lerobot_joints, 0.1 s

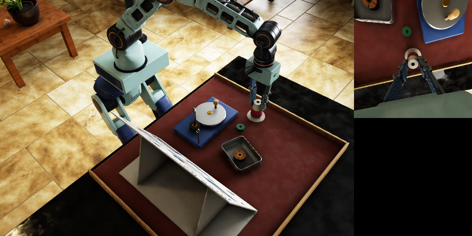R joints -10 39 3 70 -2 70 -77, 613 125 1006, 0 1 -100, -100 -1 0, 31. Torso joints 341. Base. Camera 1051 -626 1853, -52 44 -73, 70 71 -8
{"j1.pos": -9.9, "j2.pos": 39.3, "j3.pos": 3.4, "j4.pos": 70.5, "j5.pos": -2.0, "j6.pos": 70.0, "j7.pos": -77.5, "grip.pos": 23, "t1.pos": 340.7, "forward.pos": 0.0, "left.pos": 0.0, "turn_left.pos": 0.0}

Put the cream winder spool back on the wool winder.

{"j1.pos": -9.8, "j2.pos": 38.9, "j3.pos": 3.4, "j4.pos": 70.3, "j5.pos": -2.0, "j6.pos": 70.6, "j7.pos": -77.6, "grip.pos": 0, "t1.pos": 340.8, "forward.pos": -0.1, "left.pos": 0.0, "turn_left.pos": 0.0}
